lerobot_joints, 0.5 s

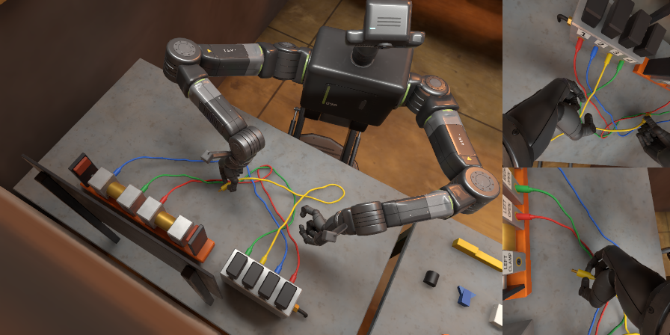R joints 130 54 -114 115 -82 93 21, 464 -276 936, 53 17 -83, -61 -60 -52, 2, tips 17 34 106, 18 58 108, 6 45 63, -10 43 56, -22 42 51. L joints 106 24 -86 83 -68 73 -77, 511 -52 985, -43 -76 -48, -56 -18 81, 14, tips 17 -26 107, 18 -68 108, 6 -43 74, -10 -41 66, -21 -39 60. Torso joints 197. Base. Camera 854 -111 1943, -43 -11 -90, -29 96 2
{"right_j1.pos": 130.4, "right_j2.pos": 53.7, "right_j3.pos": -114.4, "right_j4.pos": 115.4, "right_j5.pos": -82.0, "right_j6.pos": 93.3, "right_j7.pos": 20.8, "right_grip.pos": 2, "right_thumb_x.pos": 17.3, "right_thumb_y.pos": 34.1, "right_thumb_z.pos": 106.0, "right_index_x.pos": 18.4, "right_index_y.pos": 57.7, "right_index_z.pos": 107.7, "right_middle_x.pos": 6.0, "right_middle_y.pos": 44.8, "right_middle_z.pos": 62.8, "right_ring_x.pos": -10.0, "right_ring_y.pos": 43.2, "right_ring_z.pos": 55.8, "right_little_x.pos": -21.9, "right_little_y.pos": 42.0, "right_little_z.pos": 50.8, "left_j1.pos": 106.0, "left_j2.pos": 23.6, "left_j3.pos": -85.5, "left_j4.pos": 82.6, "left_j5.pos": -68.2, "left_j6.pos": 72.7, "left_j7.pos": -76.9, "left_grip.pos": 15, "left_thumb_x.pos": 17.2, "left_thumb_y.pos": -26.3, "left_thumb_z.pos": 106.6, "left_index_x.pos": 17.6, "left_index_y.pos": -67.8, "left_index_z.pos": 107.5, "left_middle_x.pos": 6.1, "left_middle_y.pos": -43.1, "left_middle_z.pos": 73.7, "left_ring_x.pos": -9.6, "left_ring_y.pos": -40.5, "left_ring_z.pos": 65.6, "left_little_x.pos": -21.1, "left_little_y.pos": -38.7, "left_little_z.pos": 59.7, "t1.pos": 196.5, "forward.pos": 0.0, "left.pos": 0.0, "turn_left.pos": 0.0}

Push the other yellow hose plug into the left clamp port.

{"right_j1.pos": 130.4, "right_j2.pos": 56.8, "right_j3.pos": -117.0, "right_j4.pos": 114.5, "right_j5.pos": -94.3, "right_j6.pos": 95.0, "right_j7.pos": -3.7, "right_grip.pos": 1, "right_thumb_x.pos": 18.6, "right_thumb_y.pos": 44.5, "right_thumb_z.pos": 100.5, "right_index_x.pos": 20.5, "right_index_y.pos": 47.4, "right_index_z.pos": 101.9, "right_middle_x.pos": 6.0, "right_middle_y.pos": 44.8, "right_middle_z.pos": 62.7, "right_ring_x.pos": -10.1, "right_ring_y.pos": 43.4, "right_ring_z.pos": 55.7, "right_little_x.pos": -21.5, "right_little_y.pos": 42.0, "right_little_z.pos": 50.7, "left_j1.pos": 106.0, "left_j2.pos": 23.6, "left_j3.pos": -85.5, "left_j4.pos": 82.6, "left_j5.pos": -68.2, "left_j6.pos": 72.7, "left_j7.pos": -77.0, "left_grip.pos": 15, "left_thumb_x.pos": 17.2, "left_thumb_y.pos": -26.1, "left_thumb_z.pos": 106.6, "left_index_x.pos": 17.6, "left_index_y.pos": -67.8, "left_index_z.pos": 107.5, "left_middle_x.pos": 6.1, "left_middle_y.pos": -43.6, "left_middle_z.pos": 73.1, "left_ring_x.pos": -9.6, "left_ring_y.pos": -40.6, "left_ring_z.pos": 65.6, "left_little_x.pos": -20.9, "left_little_y.pos": -38.7, "left_little_z.pos": 59.8, "t1.pos": 196.6, "forward.pos": -0.1, "left.pos": 0.0, "turn_left.pos": 0.0}
